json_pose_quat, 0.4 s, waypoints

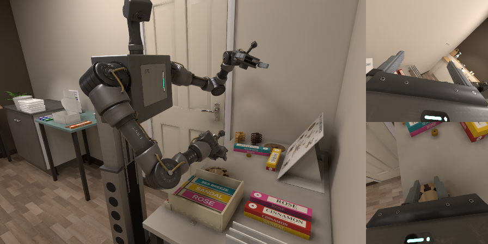R 405 158 924, 20 68 -71, 96 -28 0, 36. L 539 200 1404, 46 -89 -7, -81 -45 38, 110. Base. Camera 584 -794 1423, -36 88 -30, 93 37 -4
{"right": {"position": [0.405, 0.158, 0.924], "rotation": [0.231, -0.738, -0.555, -0.307], "gripper": 0.036}, "left": {"position": [0.539, 0.200, 1.404], "rotation": [0.461, 0.686, -0.254, 0.503], "gripper": 0.110}, "base": [0.000, 0.000, 0.000]}

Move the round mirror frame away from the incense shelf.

{"right": {"position": [0.384, 0.120, 0.929], "rotation": [0.153, -0.844, -0.383, -0.342]}, "left": {"position": [0.539, 0.199, 1.404]}}
